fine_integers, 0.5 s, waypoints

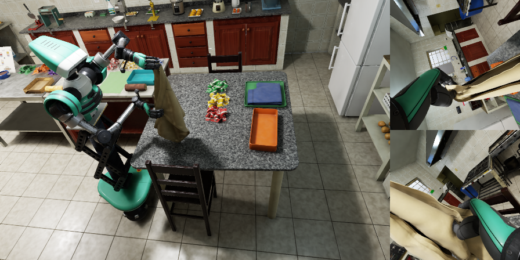R 537 -1 1114, 99 10 -7, 10 -99 0, 1, tips 16 46 119, 21 61 123, 4 64 123, -13 65 121, -28 67 109. L 569 21 1416, 76 48 -43, -53 85 0, 0, tips 10 -53 118, 20 -55 125, 2 -63 128, -13 -51 122, -28 -52 109. Base. Camera 1069 -1245 2109, -19 71 -68, 98 14 -13
53739,-75,111444,-22451,-1142,-20876,117,1599,4630,11866,2093,6134,12314,429,6358,12306,-1283,6461,12143,-2769,6651,10937,56944,2094,141634,-5661,19529,3521,0,964,-5328,11785,2000,-5497,12505,179,-6281,12781,-1286,-5096,12156,-2763,-5237,10950,0,0,0

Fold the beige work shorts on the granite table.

53802,-66,111737,-22450,-1141,-20877,0,1971,6794,10794,2025,4536,11756,398,5425,12073,-1283,6008,12144,-2775,6195,10937,56899,2088,141701,-5663,19509,3524,0,1926,-7319,10626,1980,-3448,11523,432,-4543,11946,-1256,-5109,12194,-2773,-5277,10950,12,-9,-3
